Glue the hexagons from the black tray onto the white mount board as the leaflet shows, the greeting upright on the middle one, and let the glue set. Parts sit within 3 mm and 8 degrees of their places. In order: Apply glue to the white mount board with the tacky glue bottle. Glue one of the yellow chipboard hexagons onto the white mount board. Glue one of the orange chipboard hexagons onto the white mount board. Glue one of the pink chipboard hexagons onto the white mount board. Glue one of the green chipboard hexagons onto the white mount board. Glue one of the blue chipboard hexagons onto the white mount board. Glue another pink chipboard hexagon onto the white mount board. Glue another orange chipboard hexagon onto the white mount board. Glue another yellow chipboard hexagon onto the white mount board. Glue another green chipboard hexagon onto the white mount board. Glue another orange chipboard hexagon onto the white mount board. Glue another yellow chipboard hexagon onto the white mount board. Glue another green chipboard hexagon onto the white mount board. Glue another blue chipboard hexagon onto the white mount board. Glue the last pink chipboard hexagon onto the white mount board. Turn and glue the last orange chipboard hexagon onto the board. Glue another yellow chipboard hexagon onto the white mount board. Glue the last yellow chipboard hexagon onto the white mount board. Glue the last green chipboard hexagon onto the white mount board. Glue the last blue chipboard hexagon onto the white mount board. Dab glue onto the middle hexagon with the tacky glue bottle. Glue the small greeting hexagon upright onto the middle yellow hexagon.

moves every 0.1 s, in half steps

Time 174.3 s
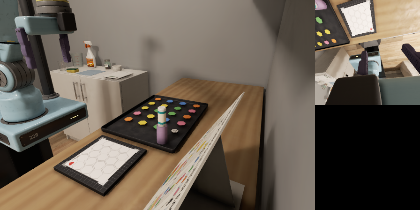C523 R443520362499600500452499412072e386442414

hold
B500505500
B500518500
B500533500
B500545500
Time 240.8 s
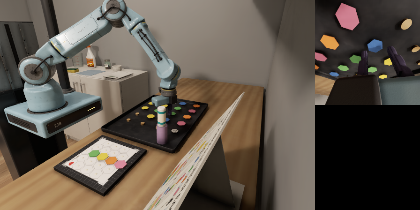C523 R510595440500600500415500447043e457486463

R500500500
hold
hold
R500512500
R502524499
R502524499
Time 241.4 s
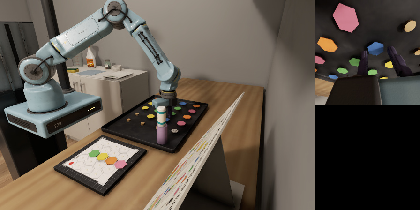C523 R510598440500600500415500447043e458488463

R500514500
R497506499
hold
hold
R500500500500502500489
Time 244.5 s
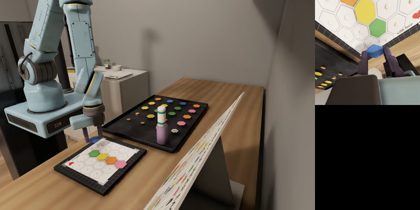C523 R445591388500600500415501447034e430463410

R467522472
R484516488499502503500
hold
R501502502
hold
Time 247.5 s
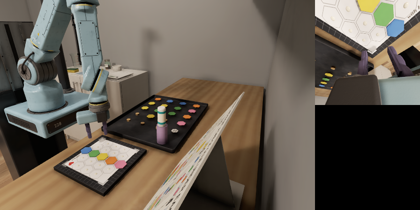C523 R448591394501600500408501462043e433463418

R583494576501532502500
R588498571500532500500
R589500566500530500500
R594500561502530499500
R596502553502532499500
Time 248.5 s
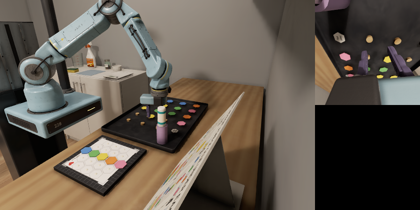C523 R503590424500600500403500523043e454482462

R610504514502530499500
R602510509500528500500
R590516504500526500500
R565522499499520498500
R541524496501514497500
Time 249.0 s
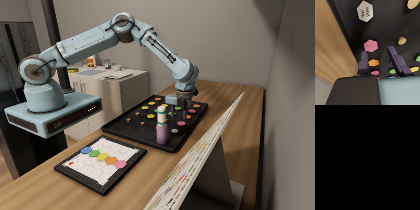C523 R526594426499600500411500545043e464501463

R520516496501508497500
hold
hold
hold
hold
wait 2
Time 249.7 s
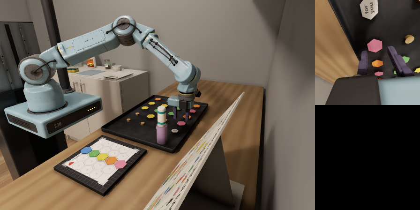C523 R528595426500600500412500547043e466504462

R501512497
R500524496
R501524497
R500514500
R498506501500502500500
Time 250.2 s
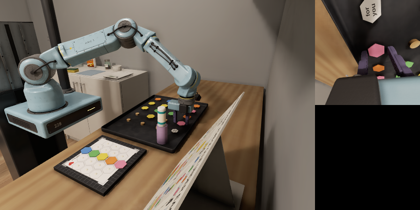C523 R528599425500600500412500547043e467507462

R496502502
hold
hold
R500500500500500500489
hold
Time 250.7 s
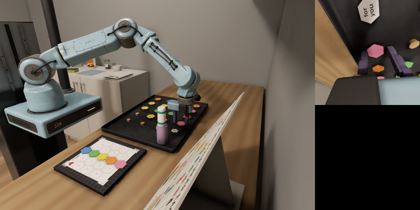C523 R527600425500600500412500548039e467507462

hold
hold
hold
R500500500500500500497
hold
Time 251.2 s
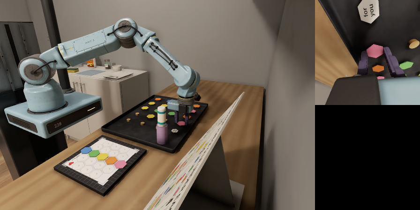C523 R527600425500600500412500548034e467507462

hold
R500490500
R497480499
R485470501
R465466503
R437468504
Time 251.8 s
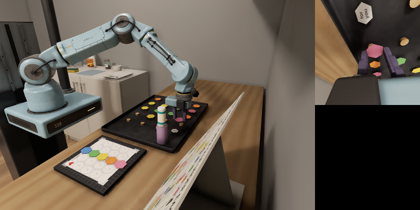C523 R525595426500600500412500548034e464501464

R411474502e461432525
R400484499e461436521
R398494491
R398500479
R402500468
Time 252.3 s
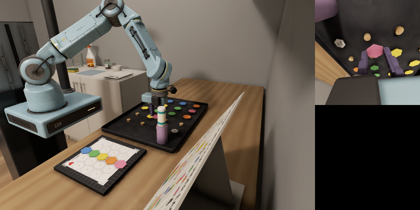C523 R497590424501600500412501548034e454483466

R410500455
R414500441
R428500428
R439500415
R455500406
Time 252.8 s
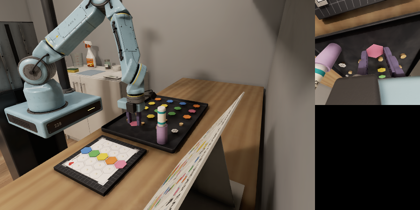C523 R476590407500600500412500548034e450475451

R468500401
R480502398
R489504395
R497510404
R502516415
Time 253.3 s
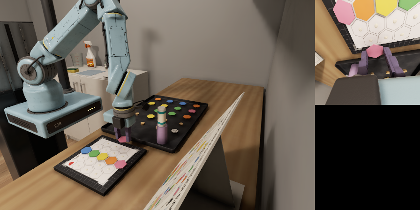C523 R471591380500600501412500547034e452478431

R506522438
R504522461
R502514483
R502506495
hold
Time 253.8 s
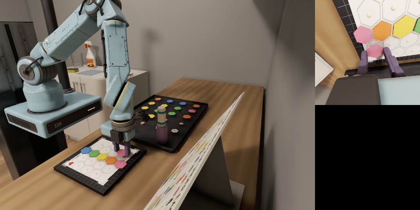C523 R472595371500600501412500548034e454484423

R500500500
hold
R500500500
hold
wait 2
R499510498
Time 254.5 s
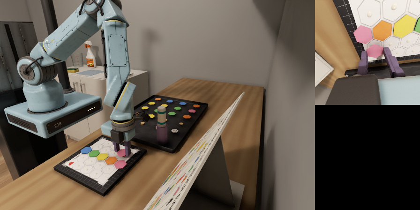C523 R472595371500600500412500548034e454484423

R496518497e509514500
R499518498e509514500
R500512500
hold
hold
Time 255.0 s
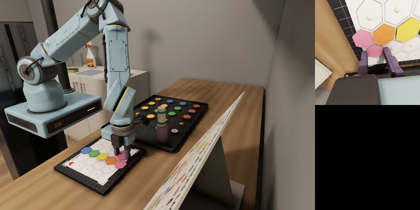C523 R472599370500600500412500548034e456486422

R500500500
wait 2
R500500500498500501504
hold
R500500500500500500500
hold
R500500500
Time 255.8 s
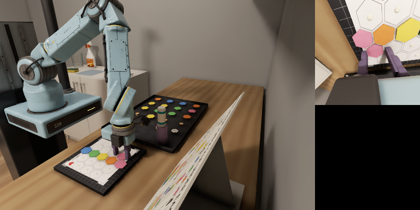C523 R472599370500600500412500548038e456486422

hold
hold
R500492500
R499482503500500500505
R498466510
R496454522
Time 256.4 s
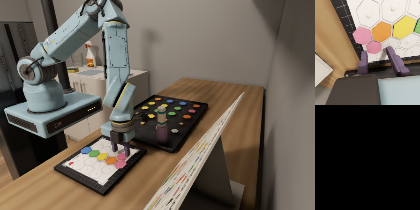C523 R472596371500600500412500548041e454484424

R498446548
R504444575
R520452589
R535462592
R550474589
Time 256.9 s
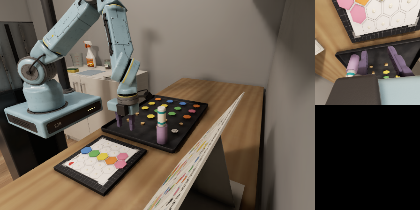C523 R476582390500600500412500548043e449473442

R559480586
R567486580
R574490576
R580494573
R580498571e519536549
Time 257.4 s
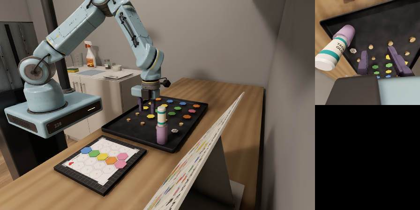C523 R494578412500600499412500548043e450476459

R584504569e523542544
R585508566e526546536
R586514561502500499500e527552526
R586520559e531558520
R587528558e533566516
